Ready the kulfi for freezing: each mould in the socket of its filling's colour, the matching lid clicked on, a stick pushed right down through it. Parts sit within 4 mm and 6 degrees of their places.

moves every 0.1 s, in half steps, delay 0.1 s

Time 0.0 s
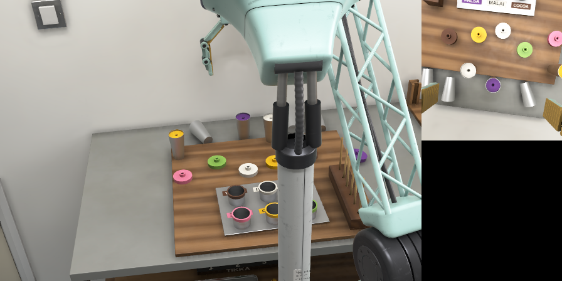C535 R508704620500600500400500492176e542569519

hold
B500502499
B500508496
B500517492
B500527489
B500535485
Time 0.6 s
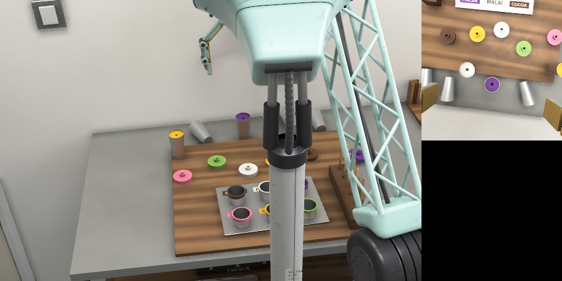C535 R507704621500600500400500493176e540569519

B499542481
B498549478
B497555476
B496560473
B495564471
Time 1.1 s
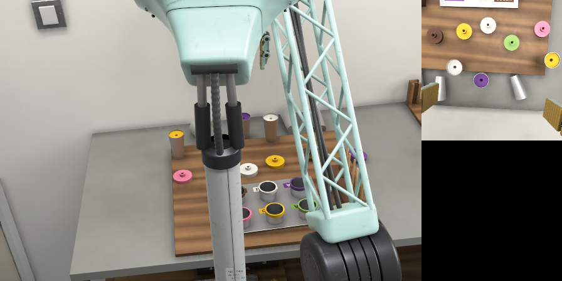C535 R497704623500600500400500501176e524569519

B494567470
B492569470
B489569470
B488568469
B488567469
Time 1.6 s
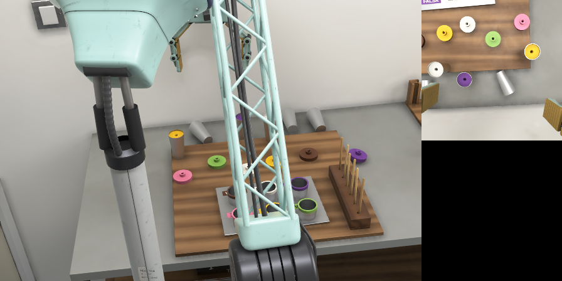C535 R484704623500600500401500512176e500569518

B487563471
B485559473
B485554476
B487548478
B488541481
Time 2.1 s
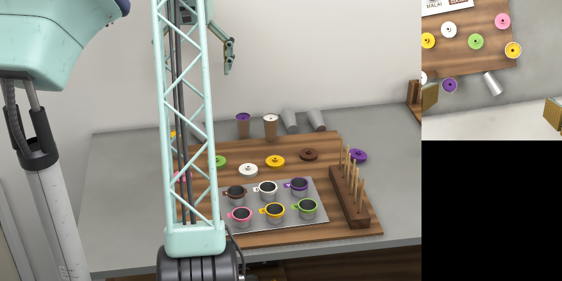C535 R472703622500600500402500522176e477569516

B489534484
B491526488
B494518491
B497509495
hold
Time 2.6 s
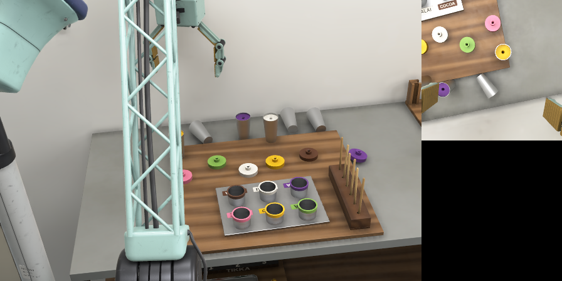C535 R467703621500600500404500526176e465569514

hold
hold
hold
hold
R502516501500490500460
R505532504500480500460
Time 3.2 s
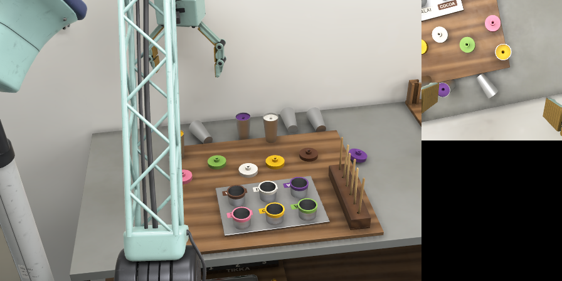C535 R467704621500600500404500526176e465569514

R506548505500472500460
R506556505500468500500
R508560506500466500460
R510560507503466500460
R511560505503464500460
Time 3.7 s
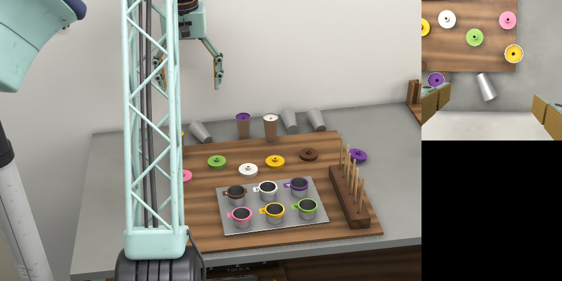C535 R469716622500600499400500501137e466573520

R509560504503464500460
R508564506500464500460
R510564507500466500464
R511564508501466498500
R512564507503468500500
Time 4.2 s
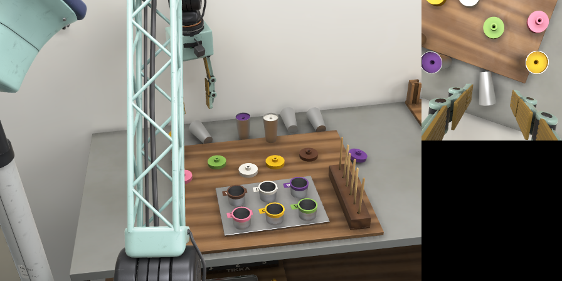C535 R471732624500600499405500469065e467580528

R511560508503476500500
R512550507502484501500
R506528505
R502508501501498498500
hold
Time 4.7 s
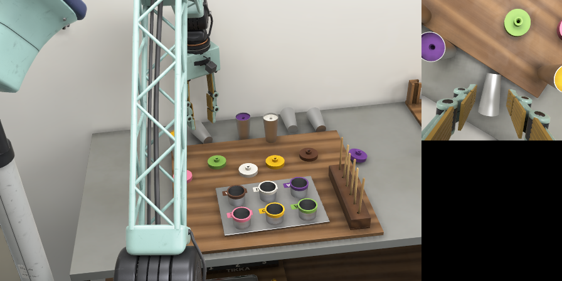C535 R474746626499600499413499451058e469586535

hold
R500510500
R500524500
R500540500
R500548500
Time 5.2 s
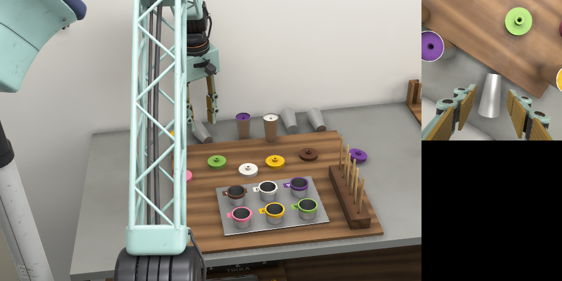C535 R474748626500600500413500451058e469587536

R499548502
R500542500502500501473
R500526500
R501512498
hold
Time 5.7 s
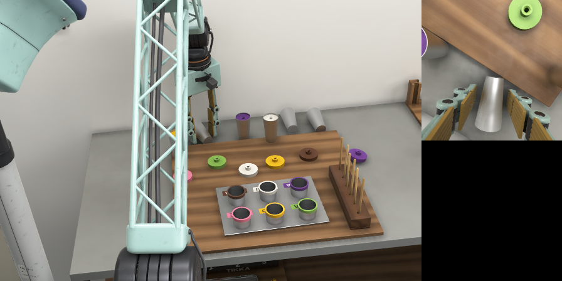C535 R474759626500600500413500451055e469592541

hold
hold
hold
hold
R499484502500496500490
R500470503500488500500
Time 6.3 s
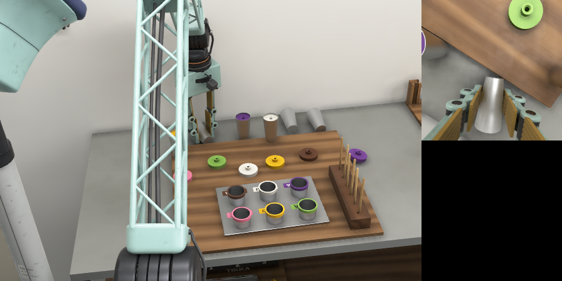C535 R474759626500600500413500451039e469592541

R499470504500478500500
R501484506500470500500
R501494506498464499500
R501496508500464500500
R500498507500464500500
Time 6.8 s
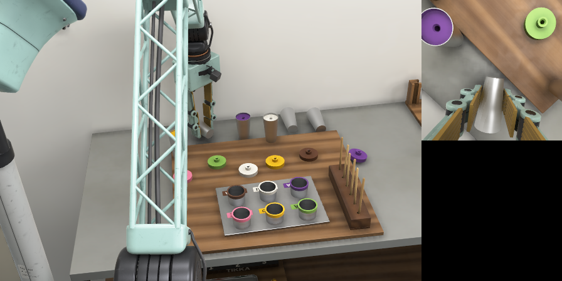C535 R474754627500600500428500431039e469591539

R500500507500464500500
R501500506501464498500
R501502506501464498500
R501500506502464501500
R500502507502464501500
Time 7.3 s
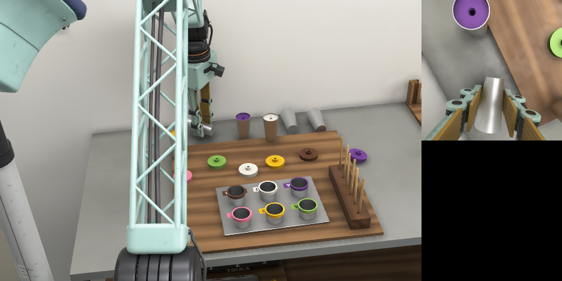C535 R474755629500600500455500411039e469592540

R501502508500466500500
R500502507500466500500
R501502506500464500500
R501502506500464500500
R501504508500464500500
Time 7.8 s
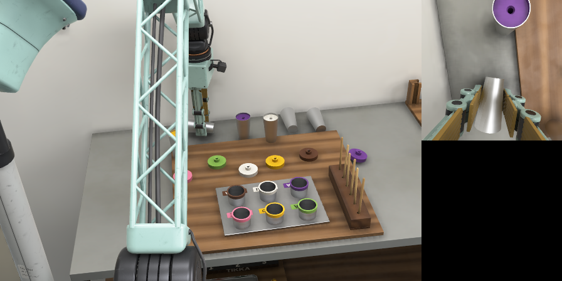C535 R474755631500600500486500401039e469593541

R500504507500464500500
R501504506500466500500
R501502506502468501500
R501502506502472501500
R499502504500480500500
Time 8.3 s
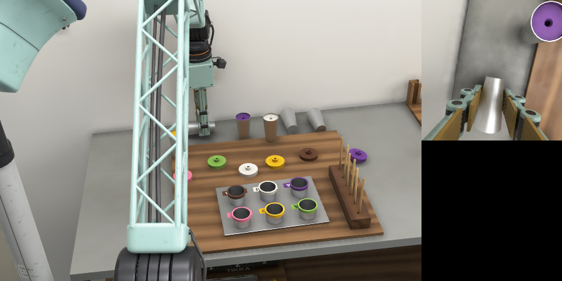C535 R474756632500600500517500402039e469594543

R500508503500490500500
R502514501500496500500
R500516500
R500510500
R500504500
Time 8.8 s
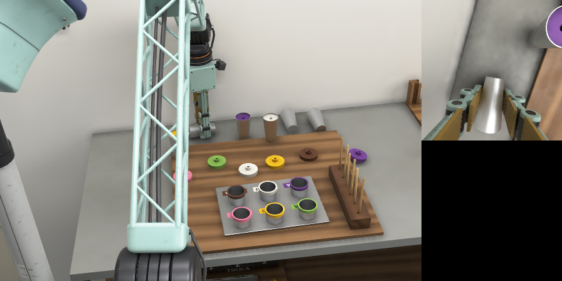C535 R474759633499600500524500403039e470596544

hold
hold
R500500500500500500519
hold
hold
hold
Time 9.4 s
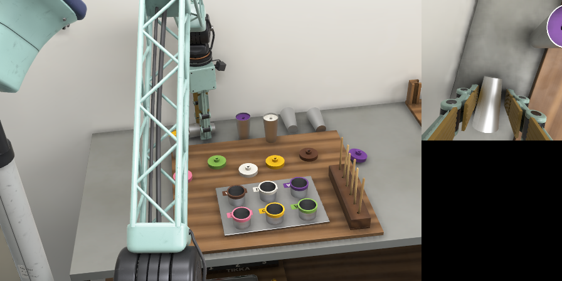C535 R474759633500600500524500403057e470596545

hold
hold
R498488499500500497500
R494462498502500494500
R484448495503500485506
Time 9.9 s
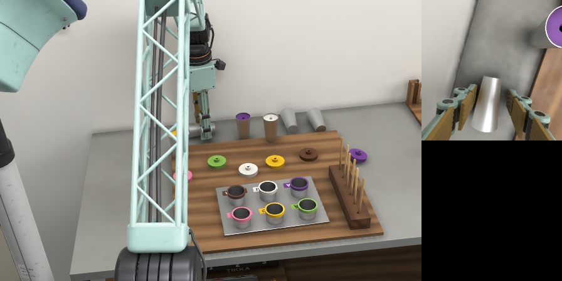C535 R474758633501600500524500403058e469596544

R474452491506500472500
R465472490506500465500
R462478492508500462500
R463486493510500460500
R462490492510500460500
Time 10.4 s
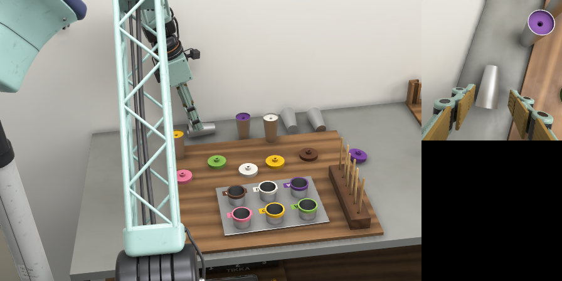C535 R467748631525597507524501403064e455588537

R463490490508500459500
R464492491507500460500
R463496493508500462500
R464496491508500462500
R466496492509500464500
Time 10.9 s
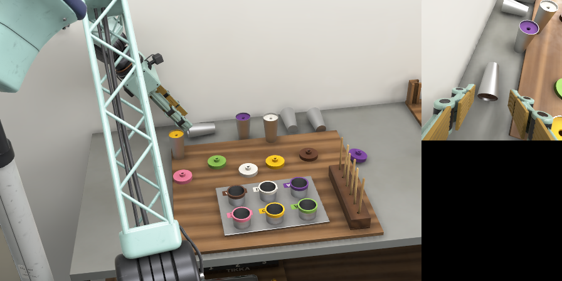C535 R457746628555582514525501403064e434591536

R472498494507500470500
R484500495504500481500
R493500500
hold
hold
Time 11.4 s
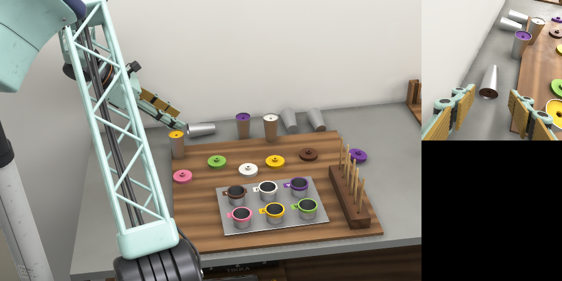C535 R452745627568571518525501403064e421597538

hold
hold
hold
R501502498
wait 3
R515514511498504499500
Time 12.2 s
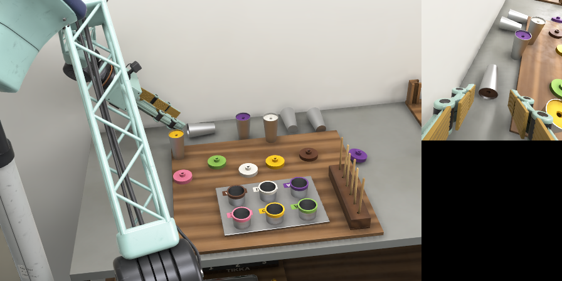C535 R453746627568571518525500403064e421597538

R529530521498508499500
R543548522
R547546514
R541542508
R534536508503500500472
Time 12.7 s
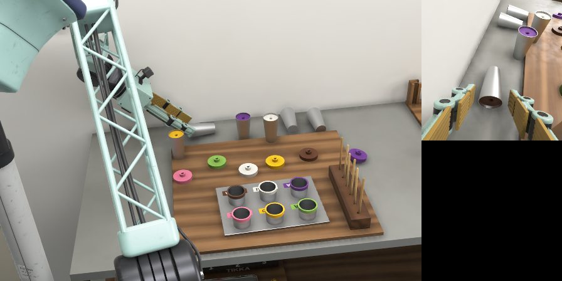C535 R462755631569571514521499402064e424604545

R520522503
R510510503500498500500
R503500500
hold
hold
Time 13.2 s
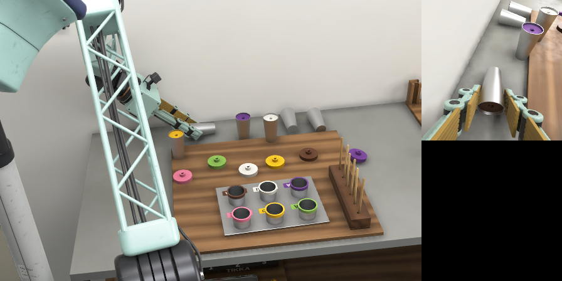C535 R465759632569571515521499402044e427607548

R500498500500500500491
hold
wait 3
R499498502
hold
hold
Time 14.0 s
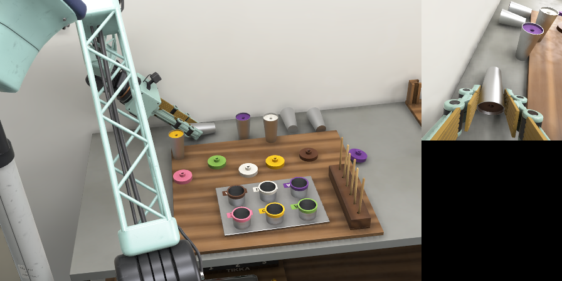C535 R465759632569571515521499402043e427607548

hold
R501470496502502501500
R504442488502504507500
R512426464503508520500
R521436444503512530500
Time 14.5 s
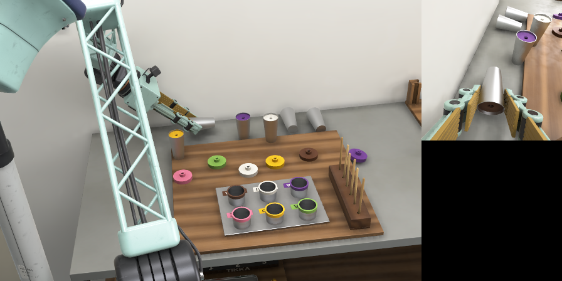C535 R466751630567572515520502402043e428602545

R526448430504514535500
R526462427504516538500
R528476428504518538500
R528480428504518538500
R529484427504516538500
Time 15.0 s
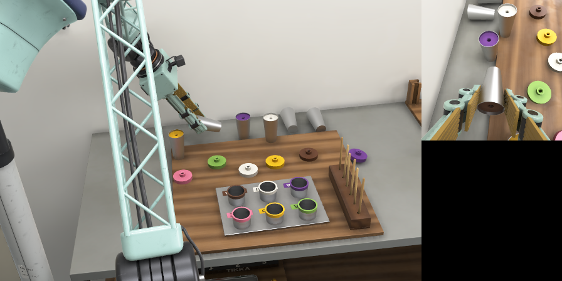C535 R473740613544589513506512401043e445579526

R527484426503516540500
R527484426502516538500
R528482428503516537500
R526484435504516535500
R525484436504514535500
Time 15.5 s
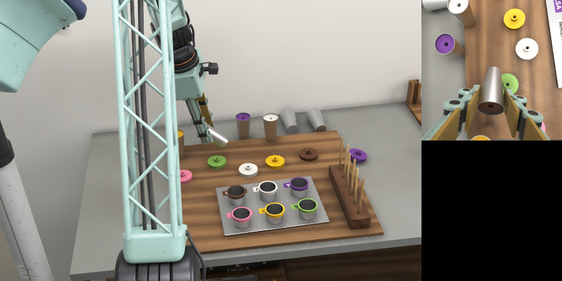C535 R480736594516598514487516402043e463564508

R524486441504514532500
R523486442503512530500
R523488442503512530500
R523488442502512531500
R524486441504514532500
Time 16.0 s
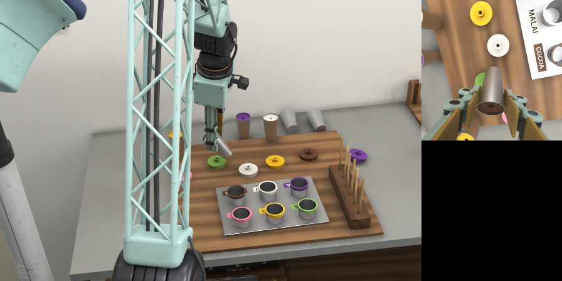C535 R485733578490598518472515405043e477557493

R525486436505514534500
R526484430505514534500
R528484428504514535500
R526488430504514535500
R528492431504514535500
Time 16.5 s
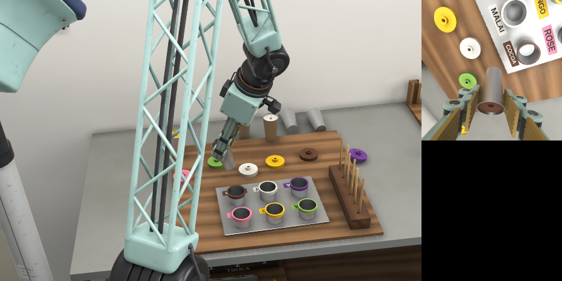C535 R492728561465590527456509411043e491554482

R528496431504512532500
R525504436503510527500
R520516445500506520500
R513518462499504512500
R506512482
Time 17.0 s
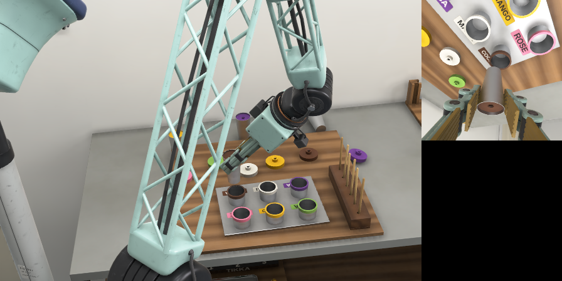C535 R499729545447577536446502416043e509556477

R499504494
hold
hold
hold
hold
R501502498
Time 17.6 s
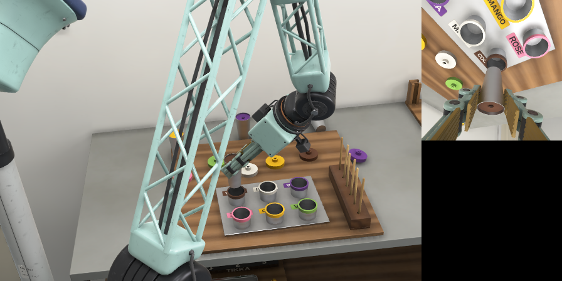C535 R499730544447577535446500416043e511557477

hold
hold
hold
R501506496
R503514492
R502524494
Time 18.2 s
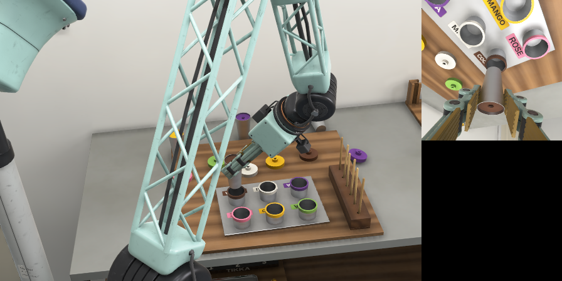C535 R499731544447577534446500416043e512558478

R501530498
R500542500
R501548498
R501542498500500500500
R501528498
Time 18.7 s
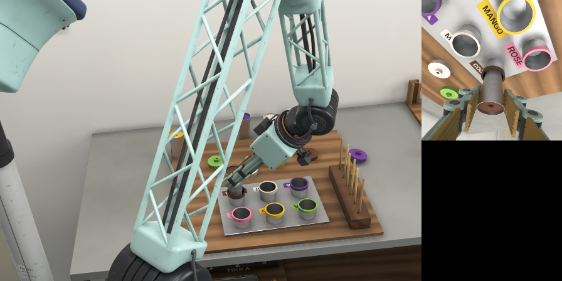C535 R499740543447577535446500416043e519563485

R500514500
hold
hold
R500504500500500500517
hold
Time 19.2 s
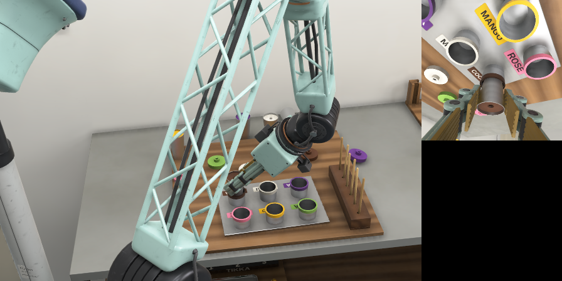C535 R499743543446577534446500416043e522566487

hold
R498504499500500497500
R498500499
hold
R502482501
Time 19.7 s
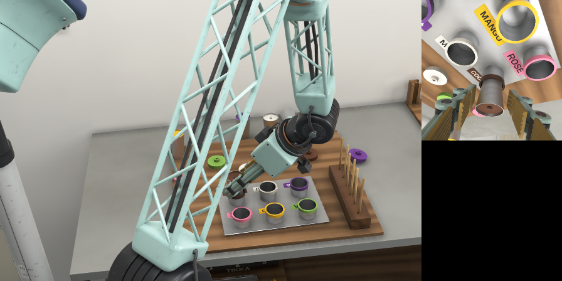C535 R499744543446577534446500416061e522566488

R502454501
R500424503
R503406510498504499500
R512404528492510497497
R525414553488516493500
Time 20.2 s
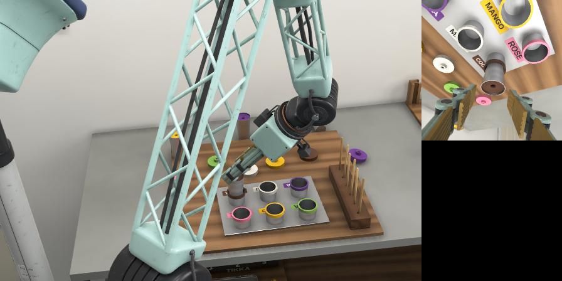C535 R500730544448578535445500416061e511557477

R536440576484524491500
R542464588481528489500
R544484592481530489500
R545496595481532489500
R544500592482532487500
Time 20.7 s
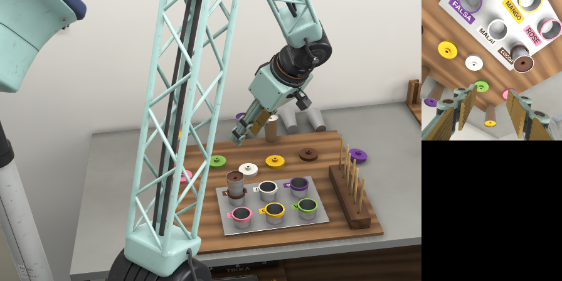C535 R509716562462587530429493430058e498552473

R543502594482532484500
R544500592482532484500
R544500592483532485500
R544502592483532485500
R545504595482532484500
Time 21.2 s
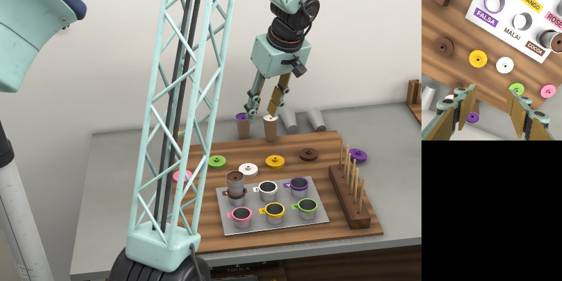C535 R520715585479596521412491454058e497558488

R546508596482530484500
R547514599482530484500
R547526599483528485500
R545538598485526487500
R544556589490520490500
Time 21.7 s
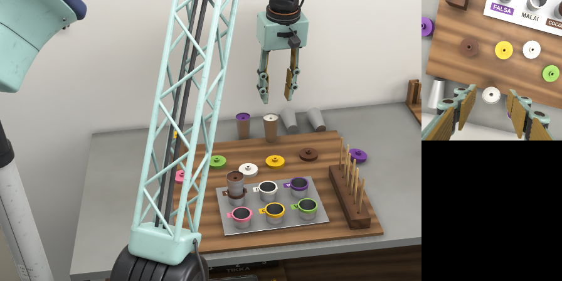C535 R532717610494600505402495480058e499572512

R538576580496512492500
R534588569
R528592563
R525584553504500498500
R521572543
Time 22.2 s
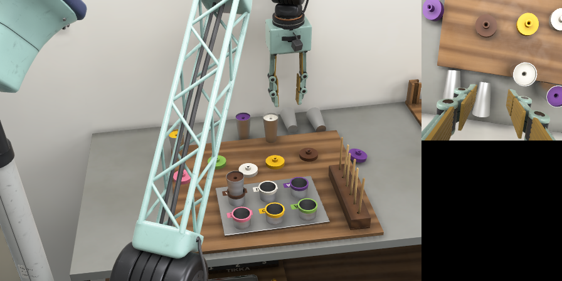C535 R541735630499600498400499490058e505594535

R513548527
R506522512
R500506503
hold
hold
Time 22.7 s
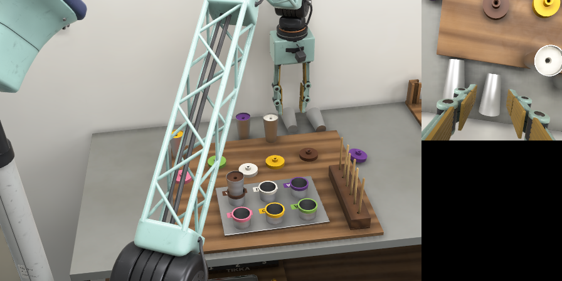C535 R544745637500600499400499490058e508602541

hold
R499514502
R499526502
R499542502
R500548500
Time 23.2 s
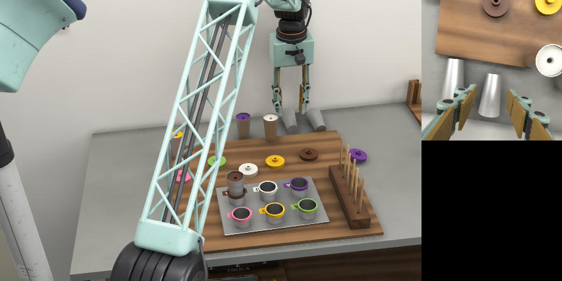C535 R544748637500600500400500490058e508603542

R500550500
R500544500500500500473
R500526500
R500512500
hold
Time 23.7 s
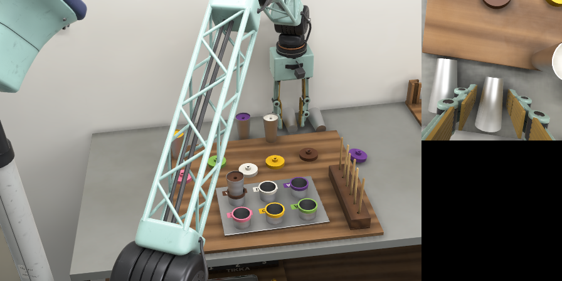C535 R544759637500600499400500490052e510608545

hold
hold
hold
R499484502500506500500
R497470500500514500500
R494470501500524500500
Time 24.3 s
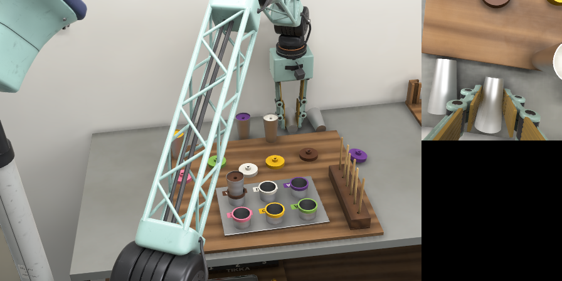C535 R544759637500600500400500492038e509608545

R492484501500532500500
R492494501500538500500
R493496500500540500500
R493498500500538500500
R492500501500538500500
